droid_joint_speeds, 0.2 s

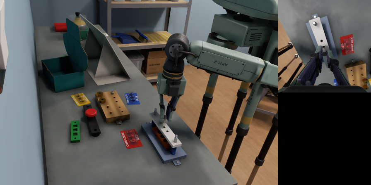R joints -92 101 72 122 71 98 73, 563 184 130, 1 0 -100, 96 -29 1, 11. Torso joints 568. Base. Camera 920 764 611, -34 -79 -51, -93 35 7

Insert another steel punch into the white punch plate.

[-0.02, -0.05, 0.10, 0.02, 0.07, -0.04, 0.03, 1.00, 0.001, 0.000, 0.000, 0.00]
